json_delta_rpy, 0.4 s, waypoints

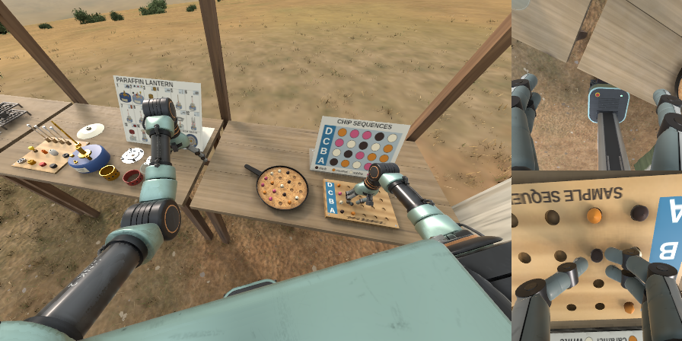R 387 -568 56, 0 0 -100, 41 91 0, 19, tips 0 -19 146, 12 17 146, -12 17 147. L 628 150 267, 0 0 -100, 0 -100 0, 126, tips 0 75 145, 12 -74 147, -12 -74 147. Base. Camera 127 -20 793, 59 -14 -79, -23 -97 0

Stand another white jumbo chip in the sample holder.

{"right": {"position": {"x": 15.1, "y": 39.9, "z": 29.5}, "rotation": {"roll": 0.1, "pitch": 0.0, "yaw": 0.0}, "thumb": {"thumb_x": 0.0, "thumb_y": 0.0, "thumb_z": 0.3}, "index": {"index_x": 0.0, "index_y": -0.1, "index_z": -0.1}, "middle": {"middle_x": 0.0, "middle_y": 0.7, "middle_z": 0.3}}, "left": {"position": {"x": -0.1, "y": -0.1, "z": 0.1}}, "base": {"forward": 0.2, "left": 0.1, "turn_left": 0.0}}
